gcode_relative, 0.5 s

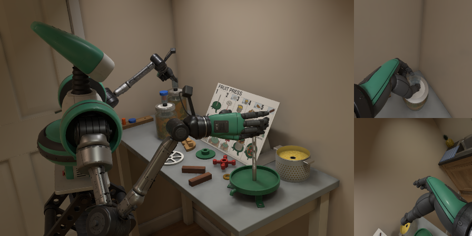R 468 -427 411, 80 58 -15, 59 -81 7, 96, tips 15 -12 123, 21 106 124, 4 106 125, -13 107 122, -28 104 102. L 556 639 235, 57 7 -82, 10 -100 -2, 15, tips 19 -28 123, 15 -71 125, 6 -45 63, -10 -43 56, -22 -42 51. Base. Camera 2 -1362 820, 25 90 -36, 95 -30 -8

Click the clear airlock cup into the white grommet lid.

T2 G91 G1 X0.0 Y0.6 Z1.6 A0.0 B0.0 C0.0 S0.5
T2 M100 (thumb) -1.4 18.6 11.7
T2 M100 (index) -4.8 -21.4 14.5
